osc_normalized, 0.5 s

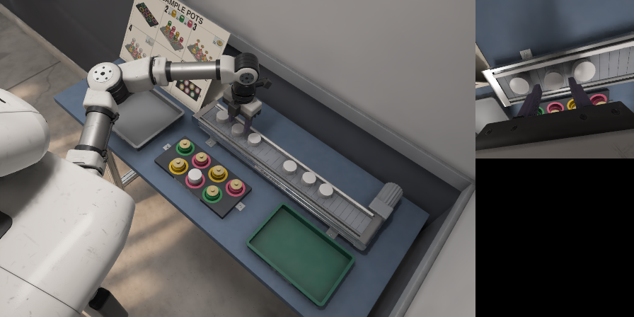R 752 -171 108, 0 1 -100, -29 -96 0, 52. Base. Camera 39 -418 1004, 54 18 -82, 42 -91 8

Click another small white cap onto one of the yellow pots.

[0.008, 0.002, -0.109, 0.000, 0.000, 0.000, 0.06, 0.000, 0.000, 0.000]
